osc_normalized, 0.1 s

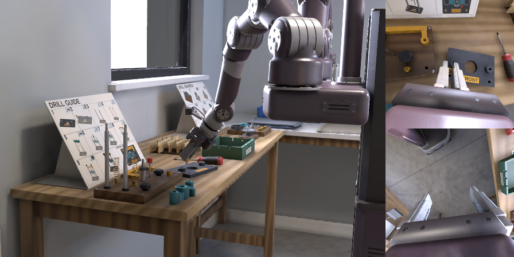R 50 -462 305, 0 0 -100, 96 -27 0, 94. L 456 -191 72, 62 -18 -76, -29 -96 -1, 13. Base. Camera -82 1331 407, 32 -94 -15, -95 -32 2

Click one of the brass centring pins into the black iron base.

[0.000, 0.000, 0.000, 0.000, 0.000, 0.000, -1.00, -0.072, -0.164, -0.010, 0.000, 0.010, -0.079, 1.00, 0.000, 0.000, 0.000]
